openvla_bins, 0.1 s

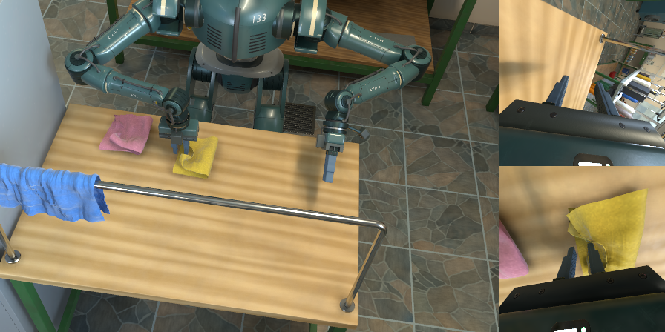R -208 -50 1771, -3 62 79, 99 10 -4, 23. L 214 31 1582, -14 99 5, -3 5 -100, 49. Base. Camera 2210, 7 -61 -79

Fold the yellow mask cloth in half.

125 128 128 128 128 128 52 128 128 128 128 128 128 114 128 128 128
